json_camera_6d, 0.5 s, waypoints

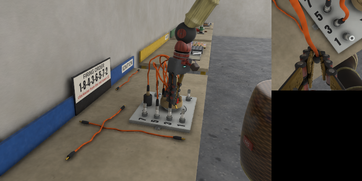R 161 34 971, -11 92 38, 80 -14 58, 13. Base. Camera 572, 1 -93 -37
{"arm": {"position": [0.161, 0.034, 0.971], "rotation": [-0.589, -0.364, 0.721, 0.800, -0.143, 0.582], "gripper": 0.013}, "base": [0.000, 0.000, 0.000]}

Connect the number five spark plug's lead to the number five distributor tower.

{"arm": {"position": [0.203, -0.006, 1.030], "rotation": [-0.923, -0.288, 0.255, 0.323, -0.221, 0.920], "gripper": 0.000}, "base": [0.000, 0.000, 0.000]}
